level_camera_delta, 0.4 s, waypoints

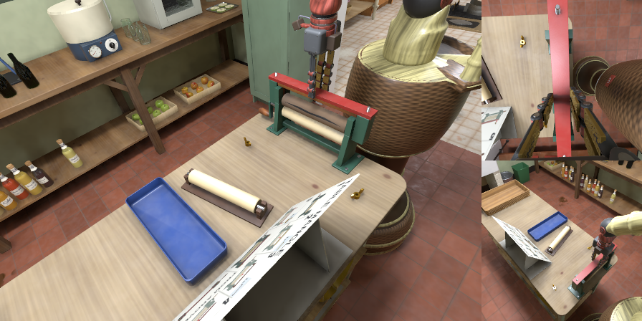R 179 437 701, 1 100 0, 73 -1 68, 36. Base. Camera 659, -8 71 70, 99 12 0

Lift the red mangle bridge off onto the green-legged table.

R499483500500500500464 B500500500
